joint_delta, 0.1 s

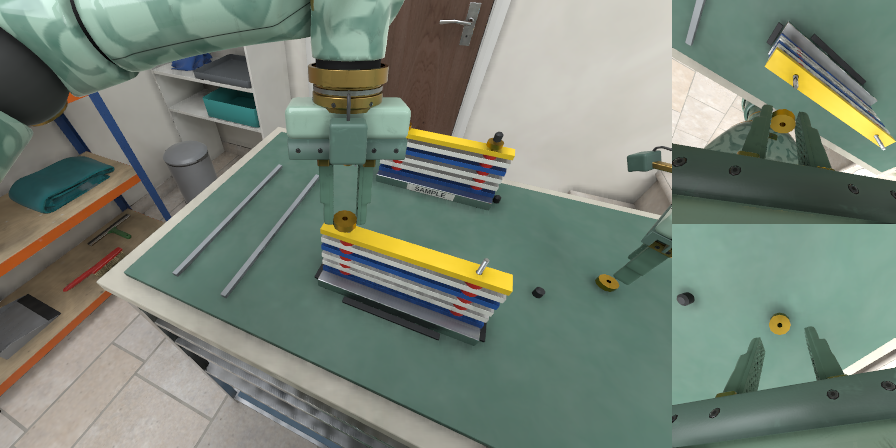R joints 129 65 -125 101 -109 95 -42, 486 -394 71, 1 0 -100, 70 -71 1, 46. L joints 115 19 -84 98 -105 122 48, 415 35 191, -20 -3 -98, 14 -99 0, 26. Torso joints 270. Base. Head 8 46. Camera 174 11 425, 68 10 -73, 14 -99 0

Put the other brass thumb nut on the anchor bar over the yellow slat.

R496500501502498495504500 L495480495484497494494490 B500500500
